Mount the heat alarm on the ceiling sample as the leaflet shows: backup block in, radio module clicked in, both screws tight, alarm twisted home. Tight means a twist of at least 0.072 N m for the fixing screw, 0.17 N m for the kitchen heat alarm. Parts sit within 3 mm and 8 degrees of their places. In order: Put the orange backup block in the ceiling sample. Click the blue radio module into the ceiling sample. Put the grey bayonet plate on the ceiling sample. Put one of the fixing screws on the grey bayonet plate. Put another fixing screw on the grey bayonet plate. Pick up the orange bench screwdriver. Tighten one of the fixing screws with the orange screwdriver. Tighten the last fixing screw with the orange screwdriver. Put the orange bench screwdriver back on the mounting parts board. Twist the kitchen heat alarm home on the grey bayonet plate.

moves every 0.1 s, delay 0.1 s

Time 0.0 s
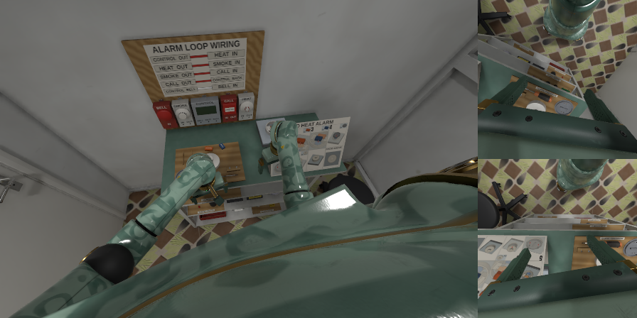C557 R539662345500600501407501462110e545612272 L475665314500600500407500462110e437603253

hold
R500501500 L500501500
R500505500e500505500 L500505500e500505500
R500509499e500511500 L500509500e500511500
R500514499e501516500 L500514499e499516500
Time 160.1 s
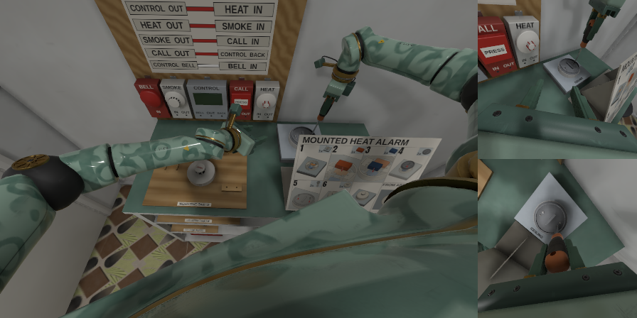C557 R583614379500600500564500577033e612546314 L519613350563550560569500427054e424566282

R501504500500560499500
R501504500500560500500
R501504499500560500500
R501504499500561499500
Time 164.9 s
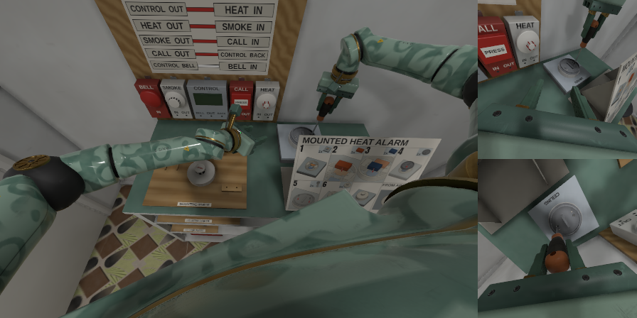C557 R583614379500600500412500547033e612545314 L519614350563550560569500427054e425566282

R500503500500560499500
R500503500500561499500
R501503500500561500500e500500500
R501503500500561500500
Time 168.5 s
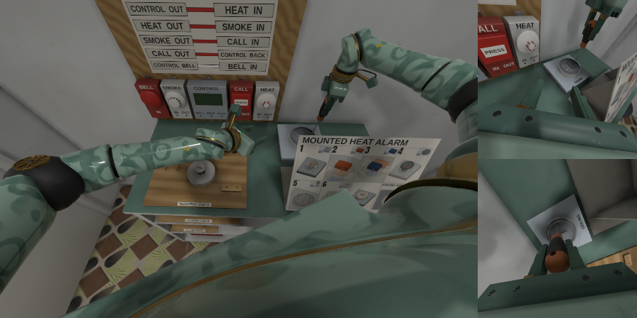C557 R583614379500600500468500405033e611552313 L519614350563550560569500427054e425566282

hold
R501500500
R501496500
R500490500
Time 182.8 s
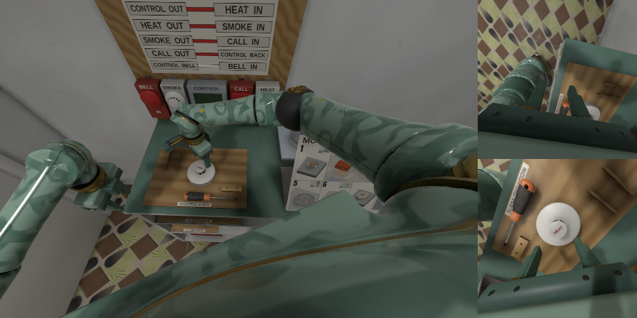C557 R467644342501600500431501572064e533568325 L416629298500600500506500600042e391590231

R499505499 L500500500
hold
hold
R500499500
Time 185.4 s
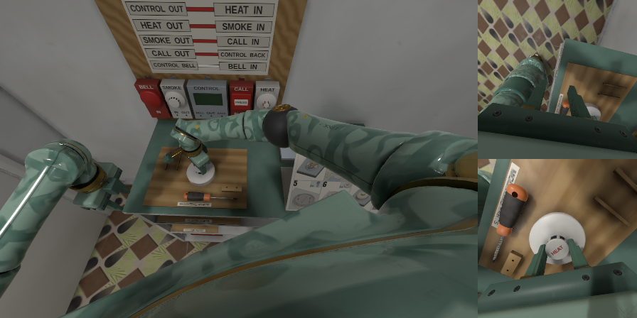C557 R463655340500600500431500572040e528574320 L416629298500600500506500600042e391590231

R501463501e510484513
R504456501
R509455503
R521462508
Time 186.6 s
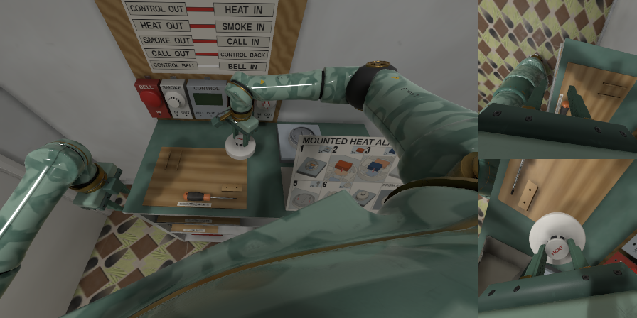C557 R511629357499600500431499572040e577557331 L416629298500600500506500600042e391590231

R563500522
R562499522
R562499522
R562499522
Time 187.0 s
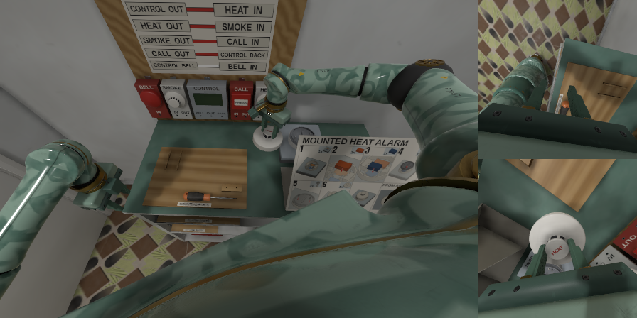C557 R538629367499600500431500572040e594553325 L416629298500600500506500600042e391590231

R562499522
R560500522
R556502520
R546505516
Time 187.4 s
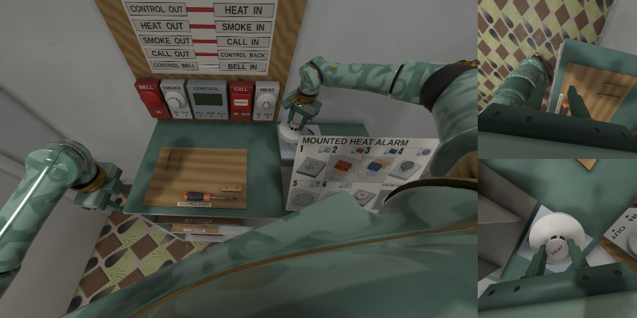C557 R564630376499600500431500572040e603551320 L416629298500600500506500600042e391590231

R534509511
R519512507
R508513503
R502511500
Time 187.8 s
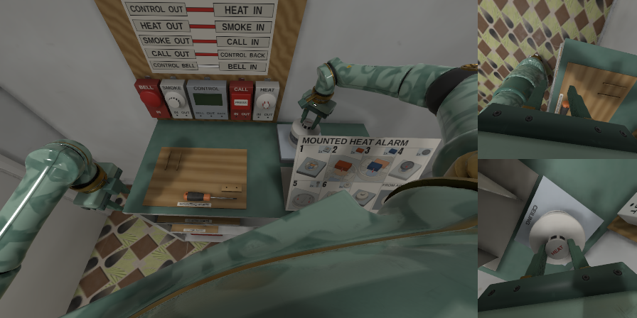C557 R574634379500600500431500572040e604552319 L416629298500600500506500600042e391590231

R500506500
R500502500
hold
hold
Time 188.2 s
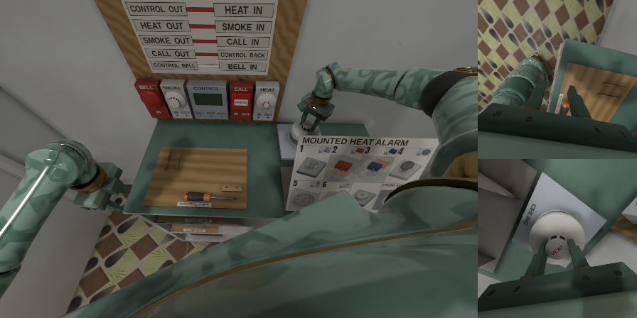C557 R574637379500600500431500572040e603553319 L416629298500600500506500600042e391590231

R501502498
R501504497
R500505498
R500505500
hold
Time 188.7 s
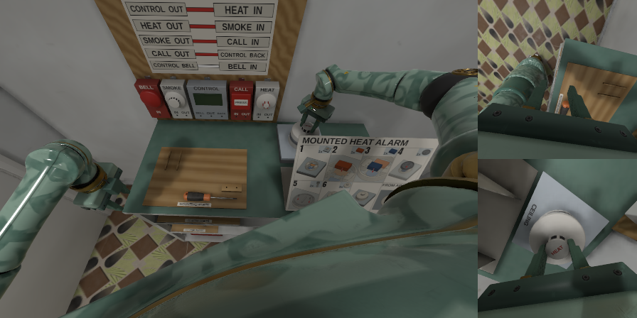C557 R574639379500600500431500572040e603554319 L416629298500600500506500600042e391590231

hold
hold
R500499499
hold
R500501499
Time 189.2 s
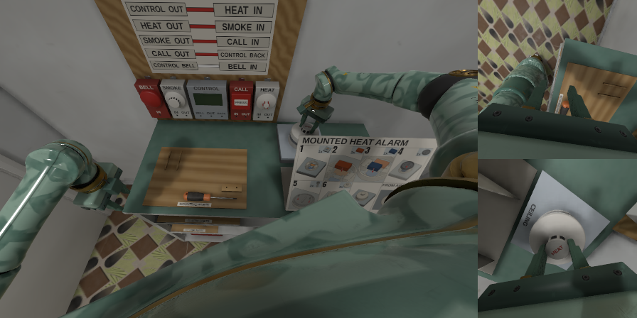C557 R574640379500600500431500572040e603554319 L416629298500600500506500600042e391590231

R500502499
R500504500
R500505500
R499505500
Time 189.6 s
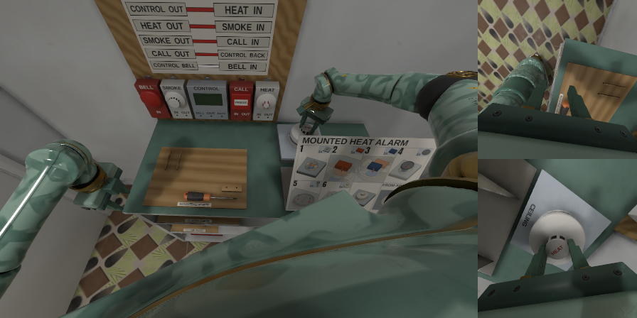C557 R574641379500600500431500572040e602555319 L416629298500600500506500600042e391590231

R499503500
R500501499
hold
hold
R500502499500509500505
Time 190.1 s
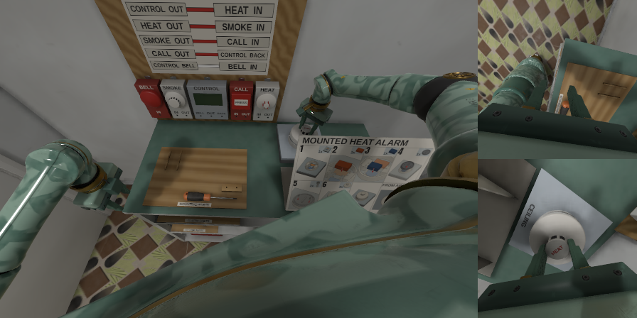C557 R574642379500600500431500572040e602556320 L416629298500600500506500600042e392590231

R500502499500517500500
R500502499500519500500
R500502499500519500500
R500502500500520500500
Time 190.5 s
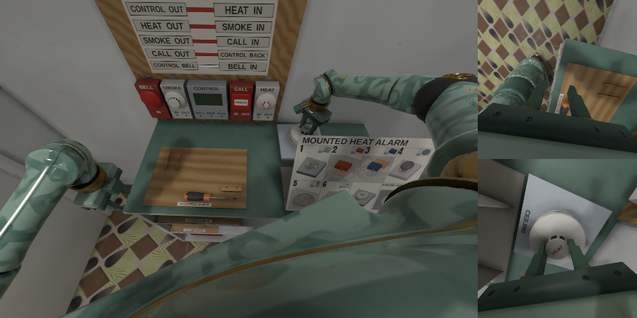C557 R574642379500600500452500588041e602556319 L416629298500600500506500600042e392590231

R500502500500520500500
R500502500500520500500
R500502500500520499500
R500502500500520499500
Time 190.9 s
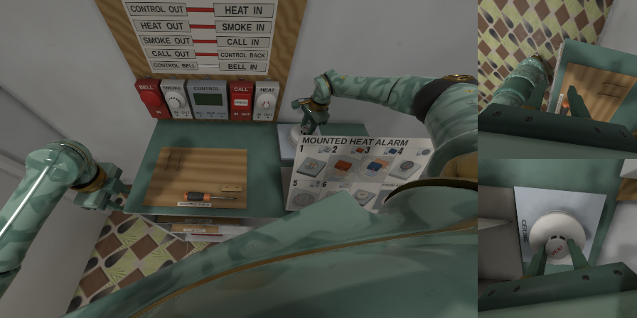C557 R574642379500600500479500598041e602557319 L416629298500600500506500600042e391590231

R499502500500519500500
R499501500500512500500
R500501500500507500505
hold
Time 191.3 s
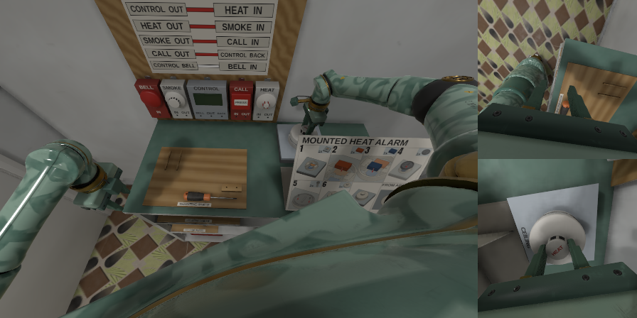C557 R574642379500600500495500600041e602557319 L416629298500600500506500600042e391590231

hold
hold
R500500500
R500499500
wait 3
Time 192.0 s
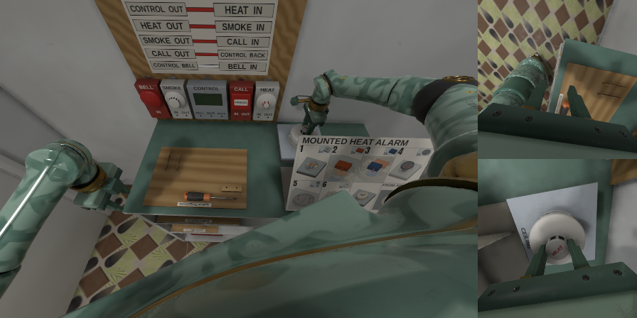C557 R574642379500600500496500600041e602557319 L416629298500600500506500600042e391590231

hold
hold
R500498500
R500497500
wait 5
R500499499500500500500
hold
hold
hold
R500499499500500500517
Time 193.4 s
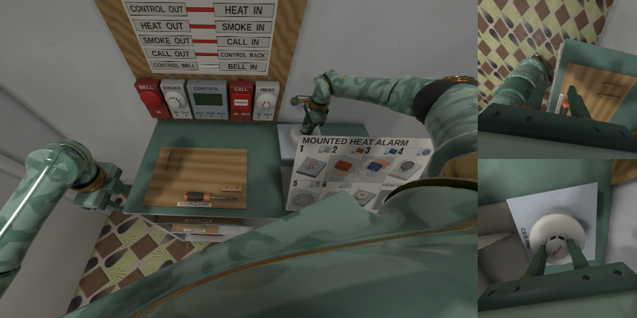C557 R574642379500600500496500600041e602557319 L416629298500600500506500600042e391590231

hold
hold
R500500500
R500498500
R500491500500501500500
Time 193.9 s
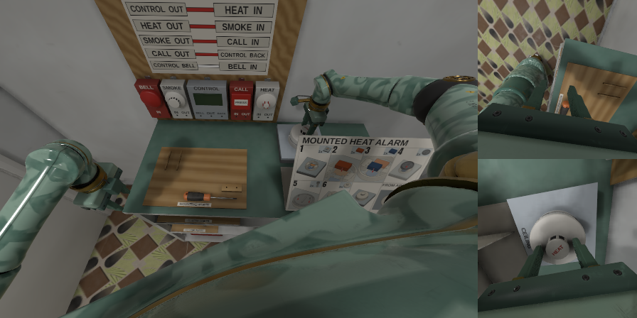C557 R574642379500600500496500600058e602557319 L416629298500600500506500600042e391590231

R500482500
R498472499
R494464498
R488456497
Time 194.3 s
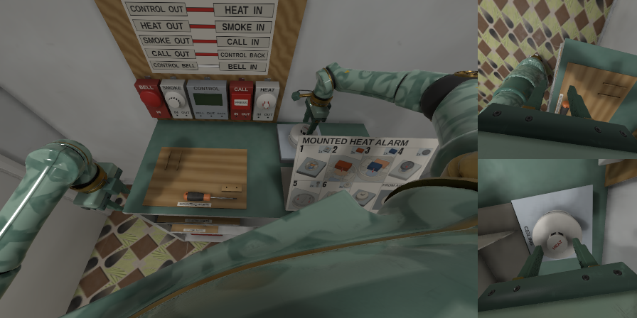C557 R574633379500600501497499600058e605552318 L416629298500600500506500600042e391590231

R485455495
R482460494
R483469494
R486479496
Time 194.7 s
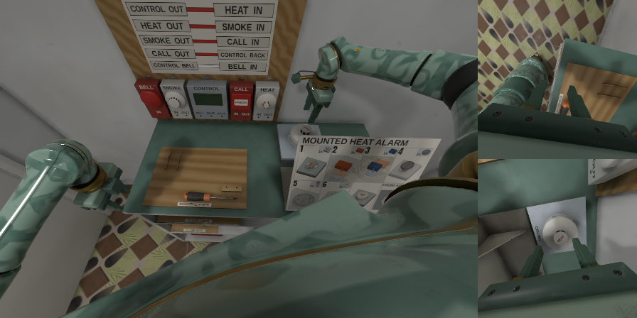C557 R568617377500600501497499600058e607547318 L416629298500600500506500600042e392590231

R492488497
R496495499
R499498500
hold
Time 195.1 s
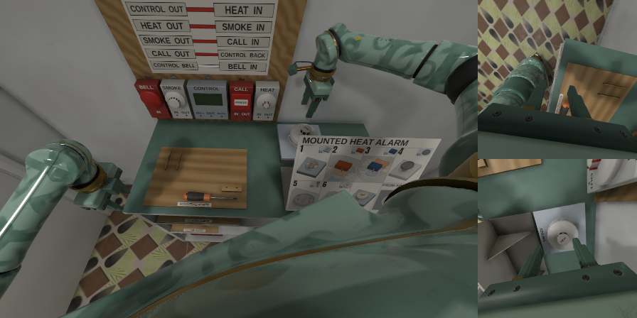C557 R564611376500600500497500600058e607545318 L416629298500600500506500600042e391590231

hold
hold
hold
hold
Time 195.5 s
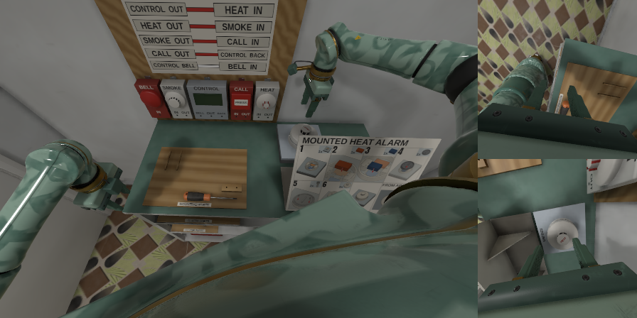C557 R564611376500600500497500600058e607545318 L416629298500600500506500600042e391590231

hold
hold
hold
hold
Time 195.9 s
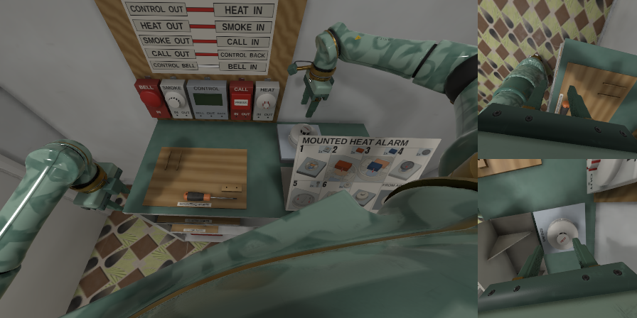C557 R564611376500600500497500600058e607545318 L416629298500600500506500600042e391590231

done
